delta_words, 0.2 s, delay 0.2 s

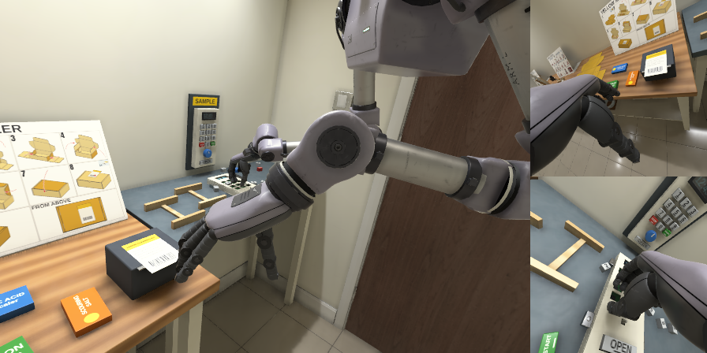R -54 379 1010, 1 100 1, -74 0 68, 30, tips 15 25 124, 22 69 125, 5 69 125, -11 40 66, -27 37 59. L -14 255 334, 0 100 0, 100 0 -4, 96, tips 15 12 123, 26 -105 124, 5 -106 125, -16 -106 122, -40 -102 103. Base. Camera 443, 4 32 94, 99 -13 0

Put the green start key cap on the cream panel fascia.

R right 11 near 32 ccw 40 open 1t500500500i500500500m500499500r500500500l500500500 L right 0 tipaway 0 B500500500
